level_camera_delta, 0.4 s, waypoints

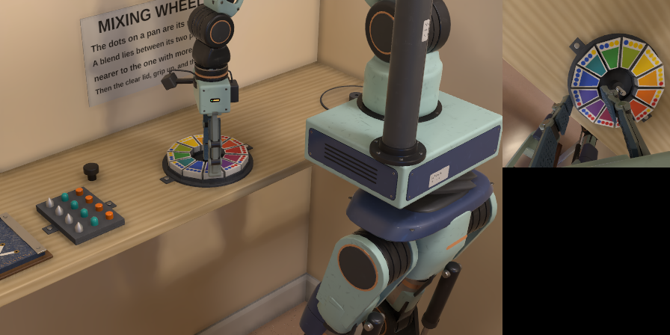R -75 813 1423, -1 100 0, -19 0 98, 56. Base. Camera 861, 0 51 86, 100 -1 0

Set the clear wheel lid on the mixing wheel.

R510460520500500500500 B500500500
